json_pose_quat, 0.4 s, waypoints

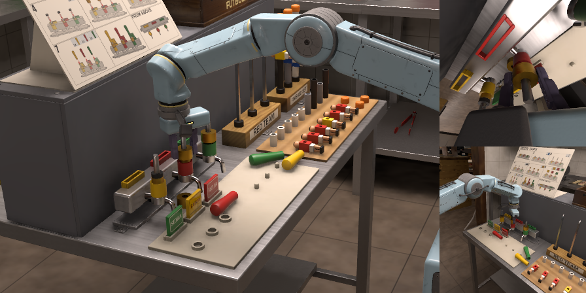R 762 10 112, 0 0 -100, -54 -84 0, 36. Base. Camera 8 1260 741, 42 -82 -39, -89 -44 -4
{"arm": {"position": [0.762, 0.010, 0.112], "rotation": [0.001, 0.960, -0.282, -0.002], "gripper": 0.036}, "base": [0.000, 0.000, 0.000]}

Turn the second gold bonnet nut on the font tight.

{"arm": {"position": [0.770, -0.001, 0.112], "rotation": [0.003, 0.759, -0.651, 0.002], "gripper": 0.026}}
